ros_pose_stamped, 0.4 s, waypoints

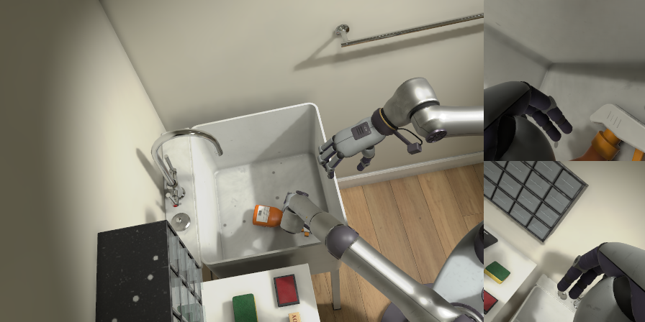R 424 94 754, 13 15 -98, 67 72 20, 61, tips 16 13 137, 26 90 138, 6 91 138, -15 91 134. L 695 29 69, 33 12 -94, -29 96 2, 50, tips 17 -18 137, 25 -84 138, 5 -85 138, -15 -85 134. Camera 104 646 1864, 42 -33 -84, -79 -58 -16
right_pose: {position: {x: 0.4236, y: 0.0937, z: 0.7535}, orientation: {x: 0.362, y: 0.927, z: 0.093, w: 0.033}}
right_gripper: {position: 0.0611}
right_thumb: {thumb_x: 0.0165, thumb_y: 0.0127, thumb_z: 0.1370}
right_index: {index_x: 0.0260, index_y: 0.0900, index_z: 0.1381}
right_middle: {middle_x: 0.0055, middle_y: 0.0906, middle_z: 0.1376}
right_ring: {ring_x: -0.0154, ring_y: 0.0909, ring_z: 0.1340}
left_pose: {position: {x: 0.6952, y: 0.0288, z: 0.0693}, orientation: {x: -0.142, y: 0.974, z: 0.035, w: 0.174}}
left_gripper: {position: 0.0505}
left_thumb: {thumb_x: 0.0168, thumb_y: -0.0178, thumb_z: 0.1365}
left_index: {index_x: 0.0255, index_y: -0.0843, index_z: 0.1378}
left_middle: {middle_x: 0.0055, middle_y: -0.0852, middle_z: 0.1380}
left_ring: {ring_x: -0.0148, ring_y: -0.0852, ring_z: 0.1340}

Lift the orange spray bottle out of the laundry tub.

right_pose: {position: {x: 0.4233, y: 0.0945, z: 0.7538}, orientation: {x: 0.363, y: 0.927, z: 0.093, w: 0.032}}
right_gripper: {position: 0.0615}
right_thumb: {thumb_x: 0.0166, thumb_y: 0.0124, thumb_z: 0.1370}
right_index: {index_x: 0.0264, index_y: 0.0901, index_z: 0.1381}
right_middle: {middle_x: 0.0055, middle_y: 0.0907, middle_z: 0.1376}
right_ring: {ring_x: -0.0158, ring_y: 0.0911, ring_z: 0.1340}
left_pose: {position: {x: 0.6956, y: 0.0315, z: 0.0293}, orientation: {x: -0.142, y: 0.974, z: 0.034, w: 0.175}}
left_gripper: {position: 0.0496}
left_index: {index_x: 0.0258, index_y: -0.0838, index_z: 0.1378}
left_middle: {middle_x: 0.0055, middle_y: -0.0845, middle_z: 0.1385}
left_ring: {ring_x: -0.0153, ring_y: -0.0850, ring_z: 0.1339}
